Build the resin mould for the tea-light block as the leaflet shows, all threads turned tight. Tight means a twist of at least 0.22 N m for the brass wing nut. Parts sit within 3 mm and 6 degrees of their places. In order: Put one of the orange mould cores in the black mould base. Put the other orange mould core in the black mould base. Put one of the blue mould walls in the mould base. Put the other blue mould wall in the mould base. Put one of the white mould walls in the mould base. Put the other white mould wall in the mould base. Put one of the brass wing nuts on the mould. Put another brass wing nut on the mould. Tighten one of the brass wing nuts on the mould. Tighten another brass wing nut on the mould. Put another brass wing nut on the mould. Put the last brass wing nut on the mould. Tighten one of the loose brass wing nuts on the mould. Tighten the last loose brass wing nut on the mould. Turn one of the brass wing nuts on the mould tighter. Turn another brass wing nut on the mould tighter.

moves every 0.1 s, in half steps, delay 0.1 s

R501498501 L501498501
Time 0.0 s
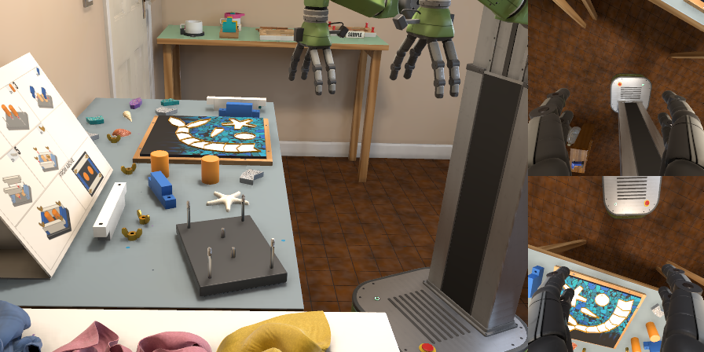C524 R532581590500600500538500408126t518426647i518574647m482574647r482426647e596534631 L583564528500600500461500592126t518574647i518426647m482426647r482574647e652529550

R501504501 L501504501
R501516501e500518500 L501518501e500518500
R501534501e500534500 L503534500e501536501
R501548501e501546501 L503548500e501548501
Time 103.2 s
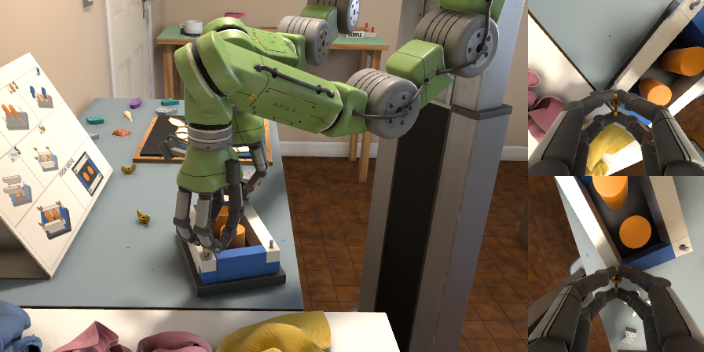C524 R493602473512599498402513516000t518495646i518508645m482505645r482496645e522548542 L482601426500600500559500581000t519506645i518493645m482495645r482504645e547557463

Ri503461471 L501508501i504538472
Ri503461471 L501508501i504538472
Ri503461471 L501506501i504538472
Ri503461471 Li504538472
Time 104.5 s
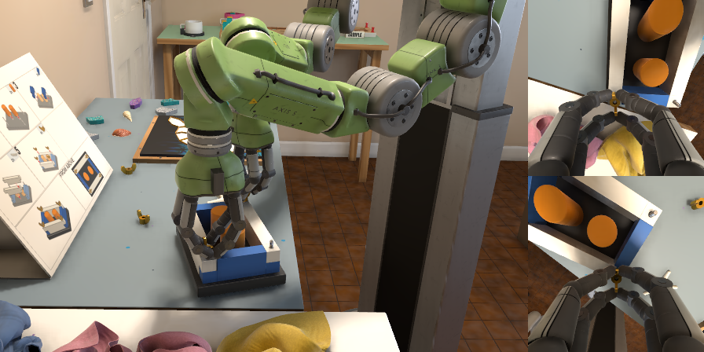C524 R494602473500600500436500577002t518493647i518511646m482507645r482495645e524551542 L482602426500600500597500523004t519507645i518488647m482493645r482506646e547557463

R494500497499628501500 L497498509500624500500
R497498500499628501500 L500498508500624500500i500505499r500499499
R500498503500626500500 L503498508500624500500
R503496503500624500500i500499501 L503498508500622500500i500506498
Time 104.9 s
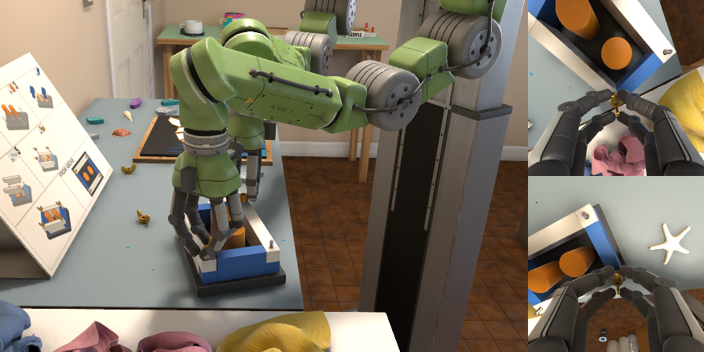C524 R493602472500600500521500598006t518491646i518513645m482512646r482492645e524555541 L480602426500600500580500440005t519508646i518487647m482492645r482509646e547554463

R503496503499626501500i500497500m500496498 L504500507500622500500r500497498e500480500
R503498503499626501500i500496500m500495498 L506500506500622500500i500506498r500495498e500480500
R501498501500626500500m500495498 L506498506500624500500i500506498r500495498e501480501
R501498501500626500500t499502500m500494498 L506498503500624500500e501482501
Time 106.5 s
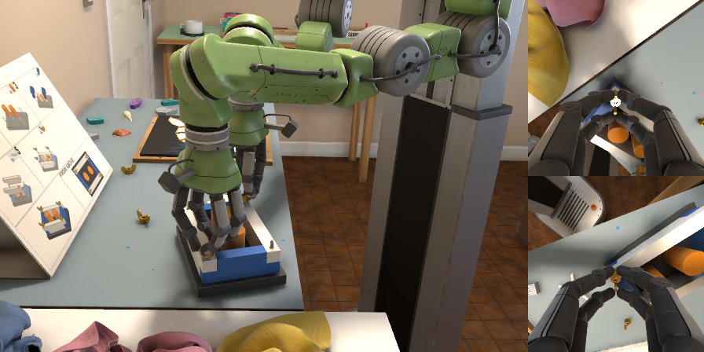C524 R493600472499600500474500404002t518491647i518509645m482507644r482491646e523565538 L481600427500600500416500555001t519509646i518491645m482491645r482506645e549541464

R501492504501386499500t500499499i500501500m500502501r500499500 L503490503500388500500t500501500i500500501m500501500r500503500
R503498503501376499500t500497501i500501501m500504502r500498501 L501498501500376500500t500502500i500496502m500499500r500505501
R500498503500374500500t500496501i500502501m500504502r500497501 L500498500500376500500i500496503m500498501
R501500501500374500500 L501500501501374499500t499502501i500496502r500503502
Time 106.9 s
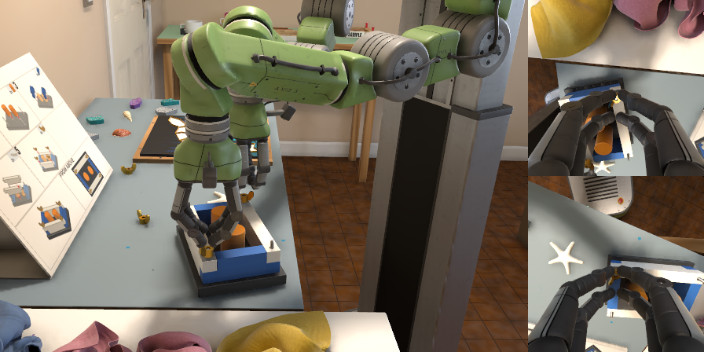C524 R493598472500600500550500413003t518491646i518510646m482509645r482491646e523560538 L481598427500600500402500480002t519510646i518492645m482491645r482508645e549543464

R501500501500376500500 L500500503501374499500m500498501r500502501
R501498501500374500500m500501500 L500498503499374499500
R500498503500374500500 L500498503499376499500r500501500
R500498503500374500500e499492501 L503498503500374500500e497510497
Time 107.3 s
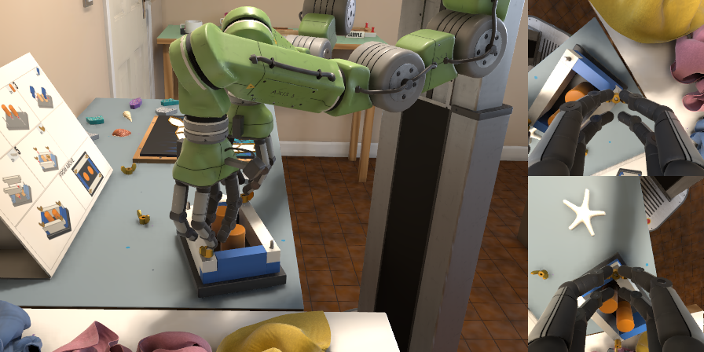C524 R493598472500600500599500485006t518489647i518511646m482511646r482489646e523557540 L481598427500600500454500411007t518512647i518489647m482489646r482511646e548547464

R500500503500376500500 L501498501500374500500
R501498501500376500500 L501498501500374500500
R501498501500376500500 L501498501500376500500
R501498501500374500500 L501500501500376500500
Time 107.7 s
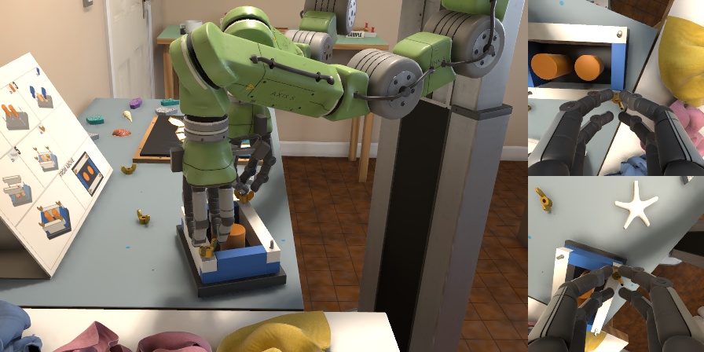C524 R493598472500600500574500568006t518489647i518511646m482511646r482489646e523554540 L481598427500600500541500409007t518512647i518489647m482489646r482511647e547550463

R501498501500374500500 L501498501500374500500
R503500503500374500500 L501498501500374500500
R500498503500374500500 L501498501500374500500
R500498503500374500500 L501498501500374500500
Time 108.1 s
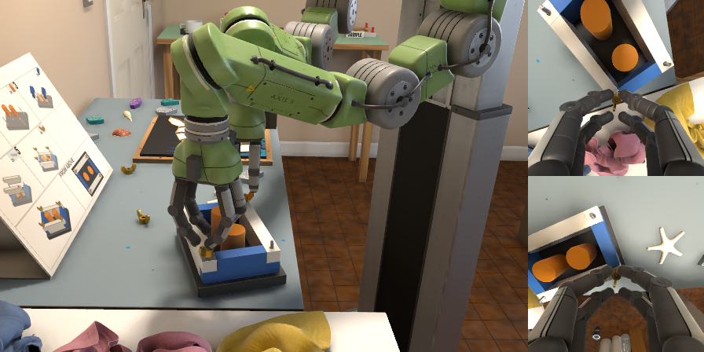C524 R493598472500600501492499600006t518489647i518511646m482511646r482489646e524550541 L481598427500600500597500475007t518512647i518489647m482489646r482512647e547553463

R501498501500376500500 L501498504500376500500
R503502503500376500500 L503500503500376500500
R501508501500406500500 L501508501500406500500
R500522503500482500500e500482503 L501522501500482500500e497510497
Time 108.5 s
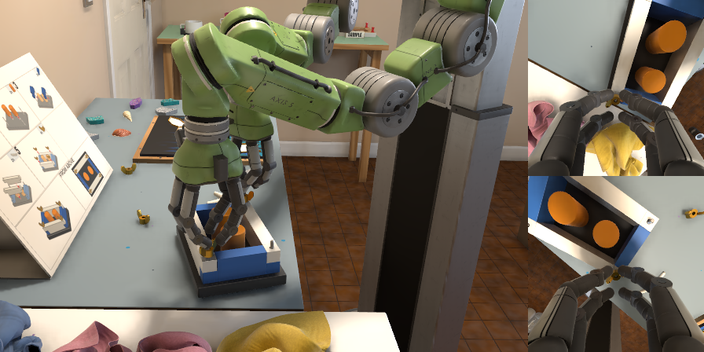C524 R493598472499600500418499558006t518489647i518511646m482511646r482489646e524546542 L481598427500600500581500559007t518512647i518489647m482489646r482512647e546557463

R501526501500556500500 L500526503500556500500
R501516501499600501500 L501516501500600500500m500499500
R501504501499618501500 L503504503500618500500
R500500503499624501500 L501500504500624500500
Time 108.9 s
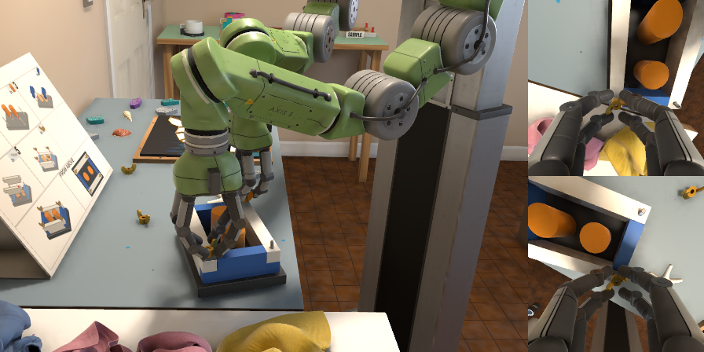C524 R493602472499600501448499585006t518489647i518511646m482511646r482490646e524546542 L481602427500600500598500522007t518512647i518489647m482490646r482512647e546558463

R499500501499626501500i500501500r500498501 L500500503500626500500m500499501
R500500503499626501500 L500500503500626500500
R500500503499626501500 L500498503500626500500m500498501
R501500501500626500500i500501501r500498501 L501498504500626500500
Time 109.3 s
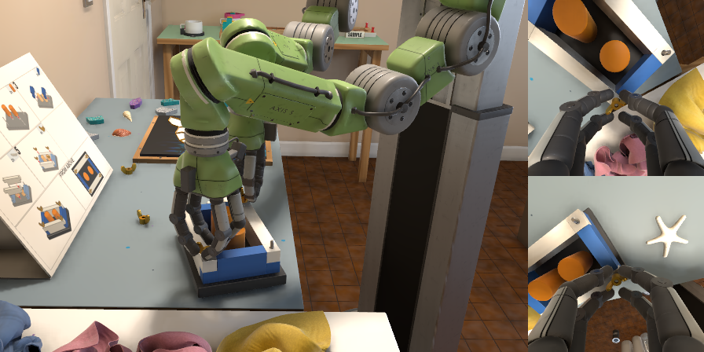C524 R493602472499600500535500594006t518489647i518511646m482511646r482490646e524550542 L481603427500600500578500437007t518511647i518489647m482490646r482512647e547556463

R501500501499626499500r500498501 L501498501500626500500
R500500503500626500500r500497501 L501500501500626500500t501500500m500497501
R501498501499626501500 L501500501500626500500
R501500501499626501500 L500498503500626500500
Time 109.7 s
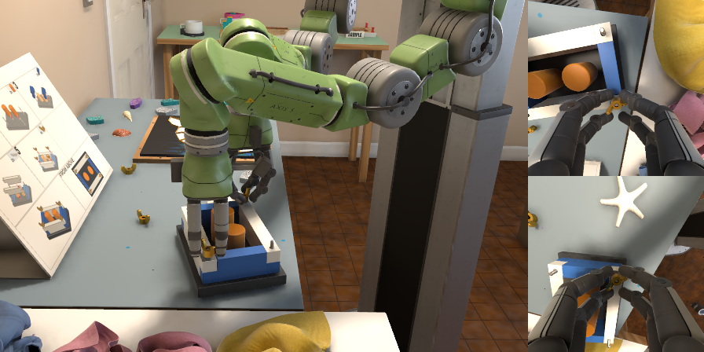C524 R493602472500600501595500531007t518489647i518511647m482511646r482489647e524555541 L481603427500600500499500400007t519511647i518489647m482489647r482512647e547553464

R501500501500626500500 L501498501500626500500
R500500503500626500500r500499500 L501498501501626501500t499500500
R500494500500594500500r500501500 L501492501501594501500
R501478501500518500500 L500478503500518500500
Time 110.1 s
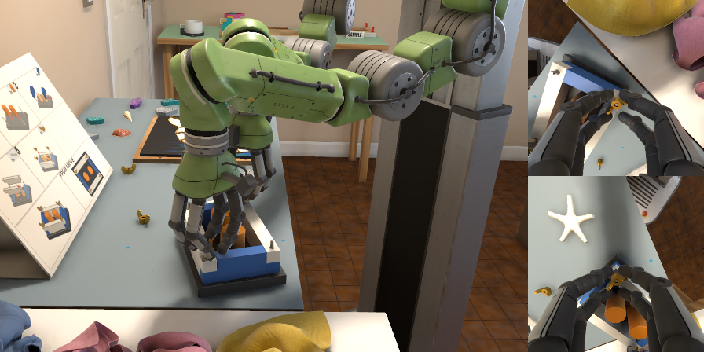C524 R493603472499600501584501446006t518489647i518511647m482511646r482487647e524558540 L481603427500600501422501437006t519511647i518489647m482487647r482512647e548550464

R501470501500444500500i500501500 L500470503499444501500
R501478501500398500500 L500476503499398501500m500501500
R501490504500380500500 L503490503500380500500
R501496501500376500500 L501496501501376499500m500501499
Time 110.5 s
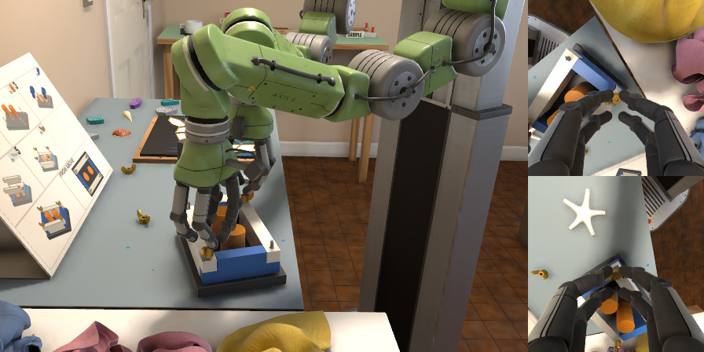C524 R493598472499600500599501485007t518489647i518512647m482511646r482488647e524556540 L481598427500600500455500411006t518511647i518489647m482487647r482512647e548550464

R501498501501376499500i500499500 L501498501501376499500
R501498501501374499500 L501500501499374499500
R500500503500374500500 L501498501499374499500
R500500503500374500500 L500498503500376500500
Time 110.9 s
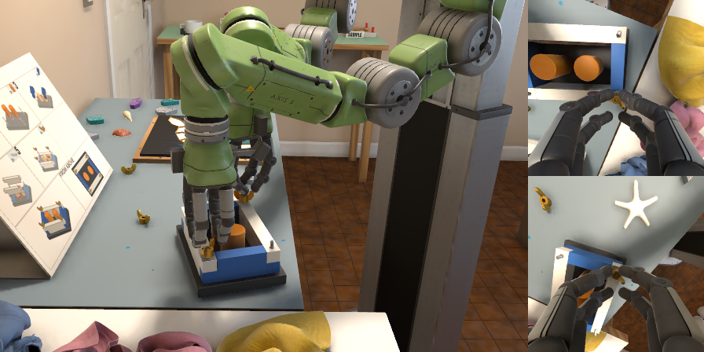C524 R493598472500600501573500568007t518489647i518511647m482511646r482488647e524551541 L481598427500600500541500409006t518511647i518489647m482488646r482512647e547553463

R501498501500374500500 L501498501500374500500
R501498501500374500500 L501498501500374500500
R501498501500376500500 L501498501500376500500
R501498501500376500500 L501498501500376500500
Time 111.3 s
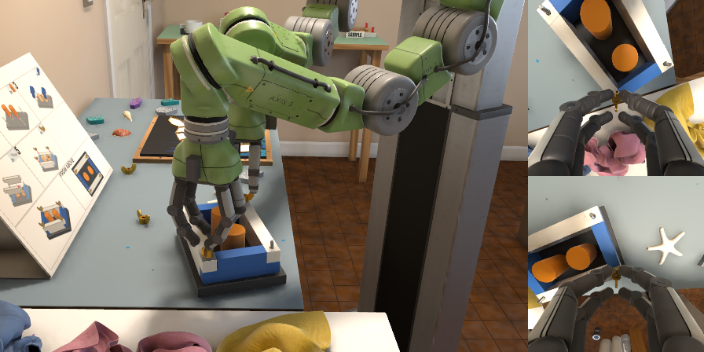C524 R493598472499600501492499600007t518489647i518511647m482511646r482488647e524548541 L481598427500600500597500475006t518511647i518489647m482488646r482512647e546556463

R501500501500376500500 L501498501500374500500
R500502503500374500500e500474503 L501502501500374500500
R501502504500394500500 L501502504500394500500
R503500503500440500500e500496500 L503500503500440500500
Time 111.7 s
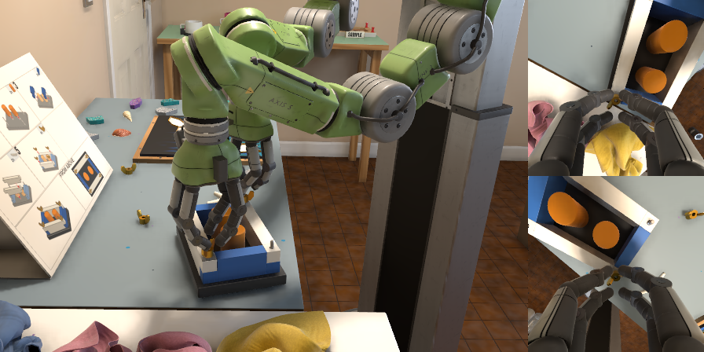C524 R493599472499600501418499557006t518489647i518511647m482511646r482488647e524543542 L481599427500600500580500560006t518511647i518489647m482488646r482512647e545559462

R501498501500480500500
L501500501
hold
hold
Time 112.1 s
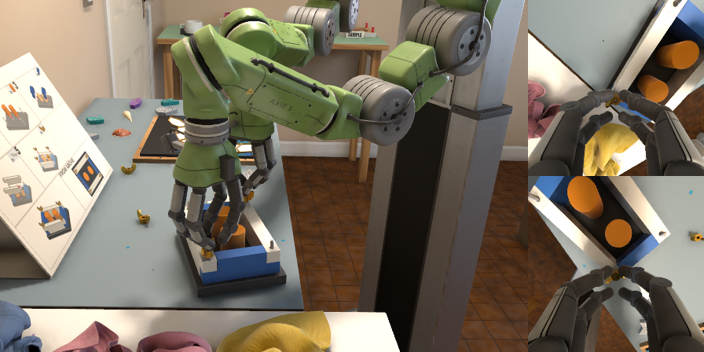C524 R493598472499600500410499543006t518489647i518511647m482511646r482488647e525543542 L481599427500600500569500572006t518511647i518489647m482488646r482512647e545560462

hold
R501514501499532499500 L501512501500532500500
R501526501499568499500 L501526501500568500500
R500522503500598500500 L501522501500598500500
R500508503499616501500 L501508501499616501500
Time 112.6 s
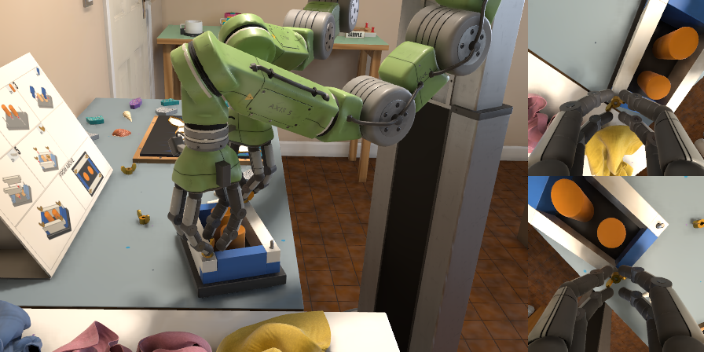C524 R493601472500600500422500562006t518489647i518511647m482511646r482489647e524545542 L481601427500600500584499555006t518511647i518489647m482489646r482512647e545560462

R500502503499624501500 L500500503499624501500m500499501
R500500503500626500500 L500500503500626500500
R499500501500626500500i500501500r500499500 L501500501500626500500
R500500500500626500500 L501500501500624500500t500501500m500499501
